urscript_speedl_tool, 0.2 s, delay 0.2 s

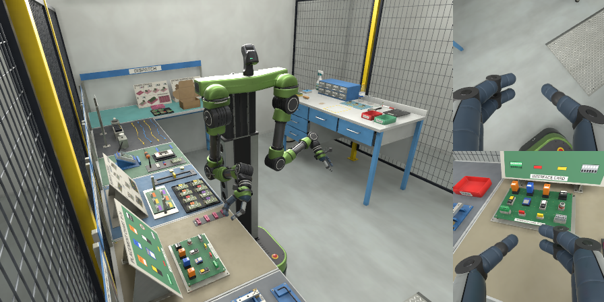R -23 848 1081, -57 59 -57, -70 1 71, 28, tips 0 -23 146, 12 22 147, -12 22 147. L 664 978 1716, 60 80 -8, -21 6 -97, 35, tips 0 26 146, 12 -25 147, -12 -25 146. Base. Camera 1866, -2 43 90, 100 5 0

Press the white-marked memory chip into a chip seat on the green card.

speedl(in_tool([0.001, 0.003, -0.005, -0.02, 0.03, -0.02]), a=5) # right
rq_move(199) # right
set_thumb([0.000, 0.000, 0.000]) # right
set_index([0.000, 0.000, 0.000]) # right
set_middle([0.000, 0.000, 0.000]) # right
speedl(in_tool([0.000, 0.000, 0.000, 0.00, 0.00, 0.00]), a=5) # left
rq_move(184) # left
set_thumb([0.000, 0.000, 0.000]) # left
set_index([0.000, 0.000, 0.000]) # left
set_middle([0.000, 0.000, 0.000]) # left
set_base([0.000, 0.000, 0.00])
